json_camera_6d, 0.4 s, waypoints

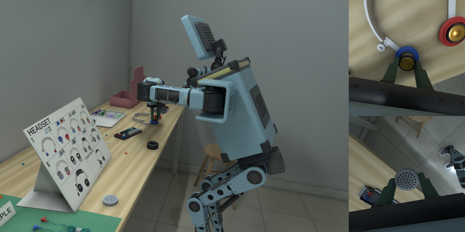R 107 -119 2027, -11 95 30, 71 28 -64, 51. L -123 10 1727, -10 95 30, 78 -11 61, 35. Base. Camera 586, 10 -95 -30
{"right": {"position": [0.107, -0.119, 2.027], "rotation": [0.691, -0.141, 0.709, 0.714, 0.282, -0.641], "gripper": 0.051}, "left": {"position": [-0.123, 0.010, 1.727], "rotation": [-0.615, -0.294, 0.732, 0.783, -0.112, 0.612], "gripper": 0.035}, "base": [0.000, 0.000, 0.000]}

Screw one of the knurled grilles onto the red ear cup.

{"right": {"position": [0.107, -0.119, 2.027], "rotation": [0.691, -0.141, 0.709, 0.714, 0.282, -0.641], "gripper": 0.041}, "left": {"position": [-0.126, 0.020, 1.732], "rotation": [-0.614, -0.297, 0.731, 0.783, -0.111, 0.612], "gripper": 0.031}, "base": [0.000, 0.000, 0.000]}
